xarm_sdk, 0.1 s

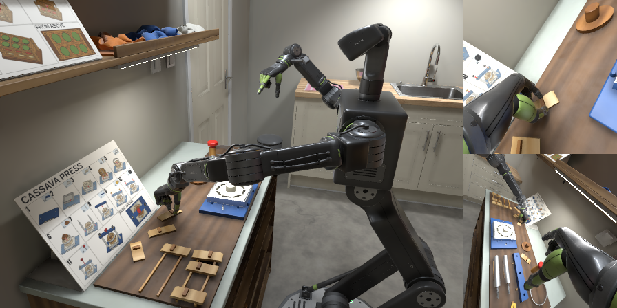R 388 -332 361, 16 22 -96, 56 78 27, 72, tips 15 -12 123, 15 105 124, 6 44 75, -10 40 66, -22 39 60. L 639 158 30, 0 0 -100, -86 51 0, 9, tips 15 -31 124, 16 -65 125, 6 -44 66, -10 -40 58, -21 -41 53. Base. Camera 161 1078 699, 25 -88 -40, -96 -27 0
right.set_servo_cartesian([388.3, -332.3, 360.7, 164.5, 0.2, 144.5])
right.set_gripper_position(636)
right.move_thumb(15.1, -12.3, 123.0)
right.move_index(15.1, 105.4, 123.7)
right.move_middle(6.2, 43.7, 74.6)
right.move_ring(-9.9, 39.8, 66.0)
right.move_little(-21.5, 38.7, 59.8)
left.set_servo_cartesian([638.6, 158.4, 29.6, 180.0, 0.3, -120.3])
left.set_gripper_position(78)
left.move_thumb(15.4, -30.5, 124.2)
left.move_index(15.6, -64.8, 124.8)
left.move_middle(6.4, -43.8, 65.7)
left.move_ring(-9.6, -40.4, 57.8)
left.move_little(-21.5, -40.9, 52.8)
base.move(0.0, 0.0, 0.0)

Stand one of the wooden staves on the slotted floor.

right.set_servo_cartesian([388.5, -330.6, 360.6, 164.5, 0.2, 144.5])
right.set_gripper_position(595)
right.move_thumb(15.1, -8.3, 124.0)
right.move_index(15.1, 97.4, 124.7)
right.move_middle(6.1, 43.3, 74.7)
right.move_ring(-9.9, 39.9, 65.9)
right.move_little(-21.3, 38.6, 60.0)
left.set_servo_cartesian([638.6, 158.3, 29.3, 180.0, 0.3, -120.4])
left.set_gripper_position(0)
left.move_thumb(16.1, -41.1, 121.3)
left.move_index(16.3, -55.2, 122.3)
left.move_middle(6.4, -44.8, 62.7)
left.move_ring(-10.5, -41.2, 57.1)
left.move_little(-21.4, -41.9, 50.8)
base.move(0.0, -0.1, 0.0)
